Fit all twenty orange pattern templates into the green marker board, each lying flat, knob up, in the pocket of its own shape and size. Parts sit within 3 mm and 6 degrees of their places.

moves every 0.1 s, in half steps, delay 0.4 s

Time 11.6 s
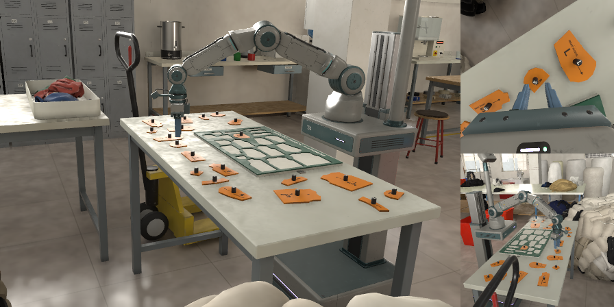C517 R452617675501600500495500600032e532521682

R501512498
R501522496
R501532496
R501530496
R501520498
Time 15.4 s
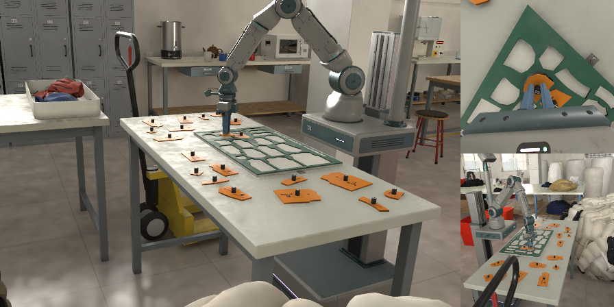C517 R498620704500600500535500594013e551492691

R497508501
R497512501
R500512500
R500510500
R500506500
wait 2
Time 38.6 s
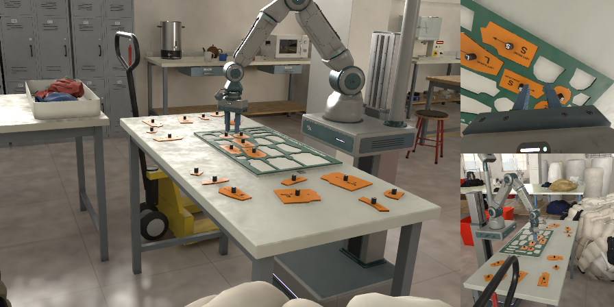C517 R502613685502600503414500550032e556487694

R372506526508466501500
R376510527508468501500
R385510524508470501500
R408516517506476502500
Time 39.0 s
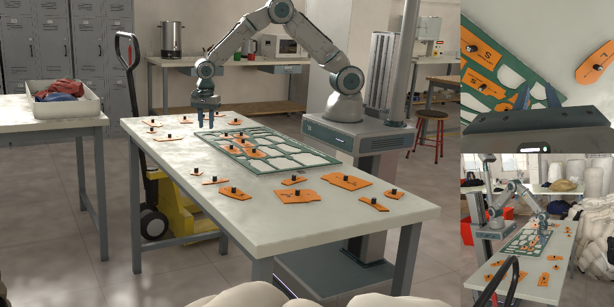C517 R475612691503600509404501527032e543500696

R433522512504482501500
R460520508503488503500
R480514504
R494506500
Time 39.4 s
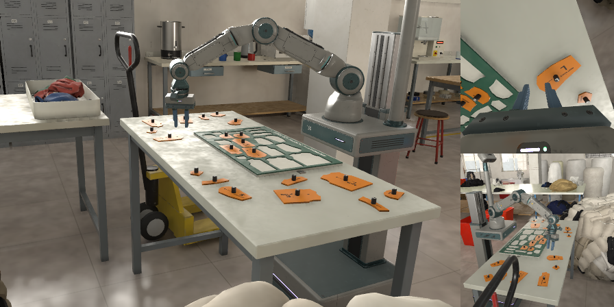C517 R448613696502599516400501502032e528525697

R498502499
R498500499500500500500
hold
hold
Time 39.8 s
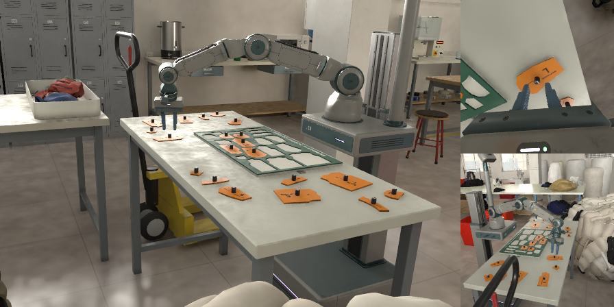C517 R441617698499598518400500495032e525533697

R502512501
R502524501
R502532501
R500528500
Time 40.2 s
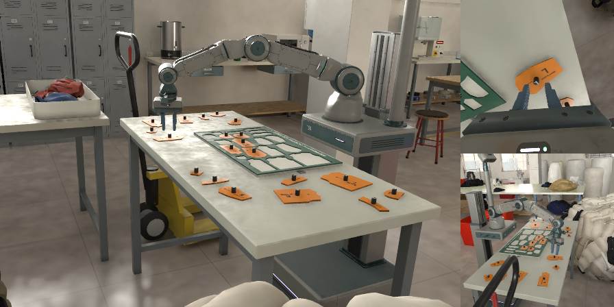C517 R441617698499598518400500495032e525533697

R500518500
R500510500500500500468
hold
hold
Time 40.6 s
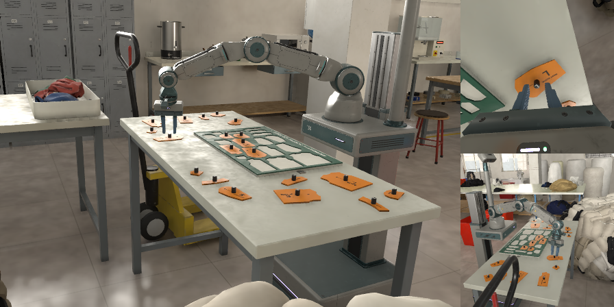C517 R441622698499598518400500495032e524536697

hold
R500498500
R500486500
R504468499500502500500
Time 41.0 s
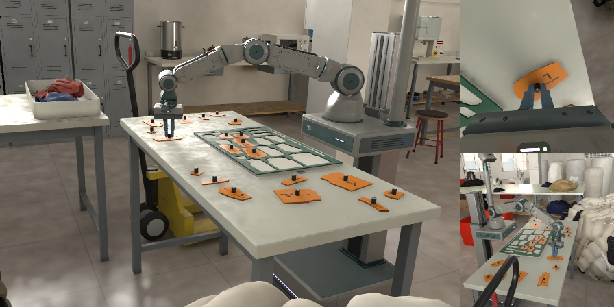C517 R441624698499598518400500495013e524537697

R522456497500508500500
R545452489500518500500
R579452481500532500500
R607454475500544500500e558382477
R626466473500552500500e566386471
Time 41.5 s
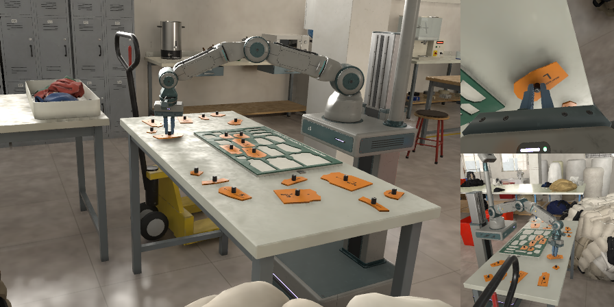C517 R442620698499598518400500496013e525535697

R633480471500554500500
R638490471501556498500
R638492469501556498500
R636494468501556498500
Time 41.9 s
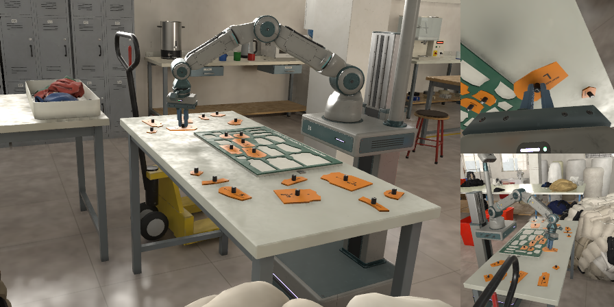C517 R459611694503598517402499520013e533515695

R636498468498556499500
R636500470498556499500
R636500470501556498500
R636502470501556498500
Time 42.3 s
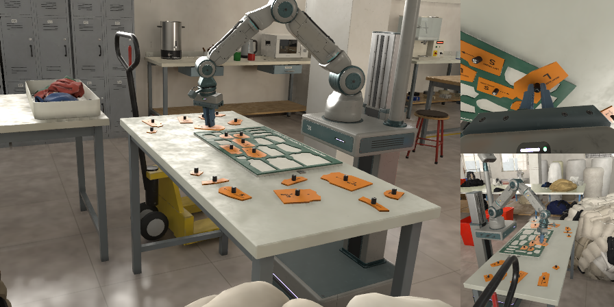C517 R489609687510598514420499560013e550493688

R634506468501556498500
R636508470500556500500
R634508469500554500500
R627508471500552500500
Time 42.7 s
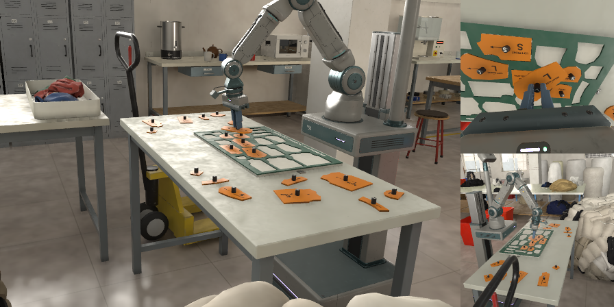C517 R513609682514599510445500583013e560485686

R615510474501548498500
R591516479499538497500
R566524483498528499500
R538530491500516500500
